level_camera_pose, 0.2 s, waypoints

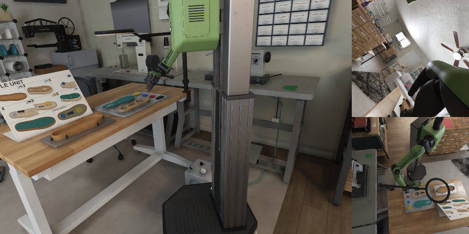R -188 333 1288, -50 71 -49, -7 -60 -80, 16, tips 15 25 125, 15 68 125, 6 44 74, -10 40 66. Base. Camera 464, -2 38 92, 100 7 0
R453583572450571451493440420016t500500500i500500500m500500500r500500500 B500500500

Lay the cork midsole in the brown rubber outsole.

R448590569449579466479450416016i500499500m500500499
